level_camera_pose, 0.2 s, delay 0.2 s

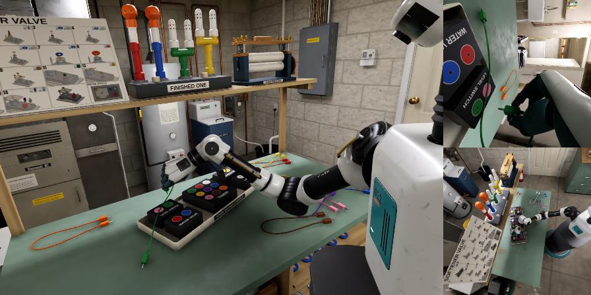R -218 410 804, -59 70 41, -61 -6 -79, 2, tips 15 35 124, 16 59 125, 7 45 63, -10 43 56, -22 41 51. Base. Camera 547, -2 32 95, 100 6 0
R446602451441570541439494421002t500500500i500500500m500500500r500500500l500500500 B500500500

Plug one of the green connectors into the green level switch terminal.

R445611452441570541438494422000t502513495i502487495
